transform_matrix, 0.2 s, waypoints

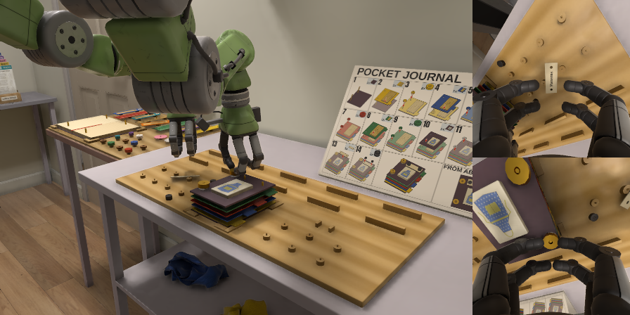R 478 49 869, 8 -3 -100, 35 94 0, 18, tips 19 -17 131, 18 17 131, -18 9 128, -18 -8 128. L 456 226 866, -11 -17 -98, 66 72 -20, 33, tips 19 25 131, 18 -25 131, -18 -24 131, -18 24 130. Base. Camera -100 -529 1183, 66 68 -33, 71 -70 -2
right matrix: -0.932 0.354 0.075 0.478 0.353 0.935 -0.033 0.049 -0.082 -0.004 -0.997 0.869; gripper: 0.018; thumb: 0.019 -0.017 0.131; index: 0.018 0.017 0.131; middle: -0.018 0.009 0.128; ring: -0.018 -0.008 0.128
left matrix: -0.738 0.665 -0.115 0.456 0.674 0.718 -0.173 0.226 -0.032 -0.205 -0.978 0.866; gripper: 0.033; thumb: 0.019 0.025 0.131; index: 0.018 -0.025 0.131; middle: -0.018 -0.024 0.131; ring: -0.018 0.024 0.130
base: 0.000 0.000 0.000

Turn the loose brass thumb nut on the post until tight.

right matrix: -0.657 0.752 0.055 0.473 0.749 0.659 -0.065 0.041 -0.085 -0.001 -0.996 0.867; gripper: 0.003; thumb: 0.019 -0.014 0.129; index: 0.018 0.009 0.128; ring: -0.018 -0.007 0.128
left matrix: -0.738 0.665 -0.115 0.456 0.674 0.719 -0.171 0.225 -0.031 -0.204 -0.978 0.866; middle: -0.018 -0.025 0.131; ring: -0.018 0.025 0.130
